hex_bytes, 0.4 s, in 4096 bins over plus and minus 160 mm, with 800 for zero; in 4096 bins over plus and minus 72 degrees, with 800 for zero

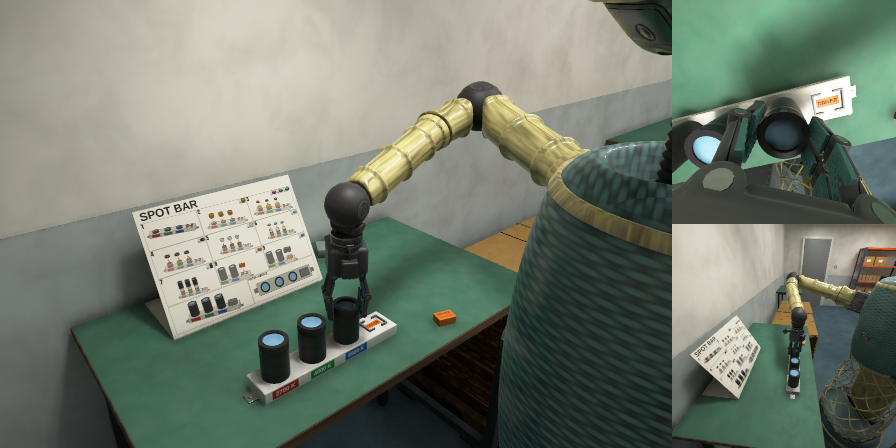R 19 586 884, 0 100 1, 99 0 14, 56. Base. Camera 1496, 0 41 91, 100 0 0

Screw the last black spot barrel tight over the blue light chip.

8028078037F9805B938E1800800800
